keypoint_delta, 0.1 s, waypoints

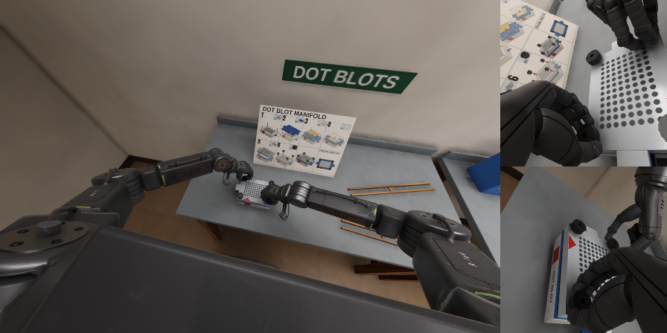R 78 670 267, 1 100 -2, -78 2 63, 17, tips 11 24 104, 20 53 105, 5 56 104, -8 33 51, -18 33 46. L -25 671 377, -2 100 0, -94 -2 -34, 17, tips 14 -24 104, 20 -53 104, 4 -54 105, -8 -33 51, -18 -33 46. Base. Camera 747, 0 83 55, 100 0 0

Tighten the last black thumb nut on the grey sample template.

R501500500481499506517499499t503511497i499497499m500495499r500500499l500500499 L498499502516501513492500487t499490497i500500500m501505498r500500499l500500500 B500500500
